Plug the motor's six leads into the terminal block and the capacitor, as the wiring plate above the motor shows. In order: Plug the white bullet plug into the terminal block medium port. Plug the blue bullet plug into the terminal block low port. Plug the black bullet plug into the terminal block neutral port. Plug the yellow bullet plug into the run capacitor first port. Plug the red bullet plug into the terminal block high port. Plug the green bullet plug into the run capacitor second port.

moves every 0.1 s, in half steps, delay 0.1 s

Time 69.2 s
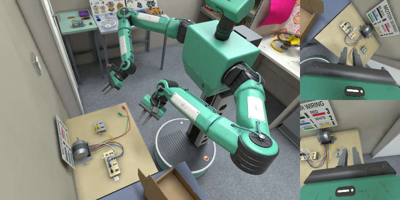C548 R442700444432564465455501589016e473634553 L498682377453587483418465545017e573618312

R488432577 L473544586531476496500
R487438581502502501500 L471544585531478496500e432536538
R490444585 L472546584528476496500e433542541
R492458585501502498500 L474546585528476496500e437552541
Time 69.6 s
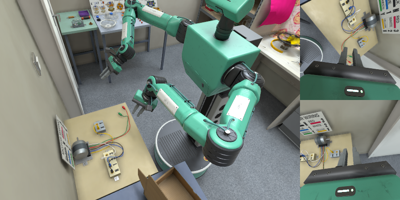C548 R439688459431564466456500590016e481631568 L492691394458591494411461524017e561624318

R497472578501502498500 L474548585531476496500e445556539
R499486556 L474548580531476496500
R503492533 L473550578529476495500
R503496514 L474550576528476496500
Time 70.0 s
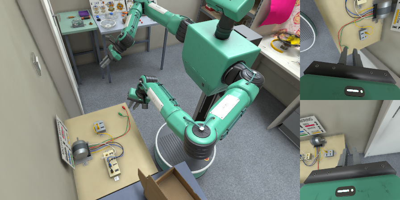C548 R437681475431564467457500590016e494631583 L485702413462592506408462498017e548636327

L475550574530476497500
L475548571530476497500
L476548570529476495500e479566539
L478548566529476495500e482560536
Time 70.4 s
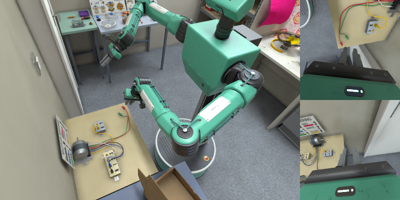C548 R437681477431565467457500590016e496631585 L479713429463591519409468474017e541650336

L481544561530476497500
L481544557530476497500
L482542552528476496500
L485542547528476496500
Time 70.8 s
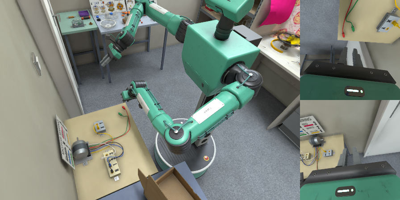C548 R437681477431564467457500590016e496632585 L474724443462587532415480451017e538664344

L486540541528476496500
L487542537526478495500
L489544533523482498500
L493538524514490499500
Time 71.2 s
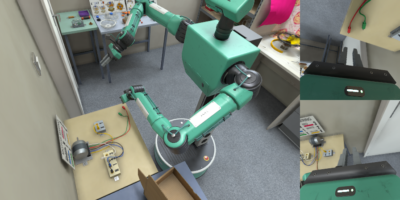C548 R437681477431564467457500590016e496632585 L470733453459581542425496434017e540679350

L497528512
L501514503
hold
L504498498
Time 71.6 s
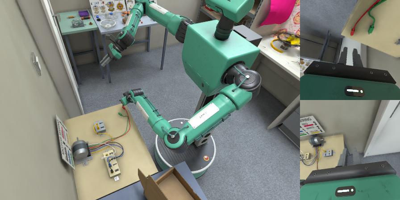C548 R437681477431564467457500590016e496632585 L469740457457578545428500431017e542685353

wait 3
R504496498
R505496496
hold
hold
